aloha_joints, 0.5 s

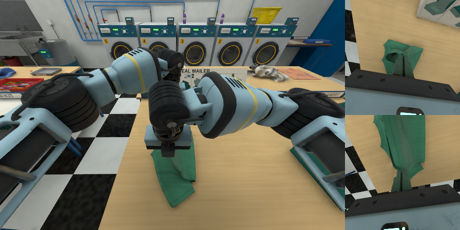R joints 115 12 -80 114 -93 99 101, 383 13 177, 10 1 -99, 0 -100 -1, 3. L joints 120 1 -89 53 -87 94 -128, 605 8 178, 0 0 -100, 0 -100 0, 2. Torso joints 419. Base. Head 0 42. Camera 191 3 513, 74 0 -67, 0 -100 0
[2.102, 0.017, -1.548, 0.918, -1.515, 1.643, -2.235, 0.02, 2.006, 0.215, -1.404, 1.981, -1.616, 1.736, 1.755, 0.02, 0.419, 0.000, 0.000, 0.000, -0.001, 0.734]

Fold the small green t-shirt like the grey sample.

[2.102, 0.013, -1.549, 0.914, -1.515, 1.644, -2.236, 0.00, 2.006, 0.219, -1.403, 1.984, -1.617, 1.735, 1.754, 0.02, 0.419, 0.000, -0.050, 0.000, -0.002, 0.733]
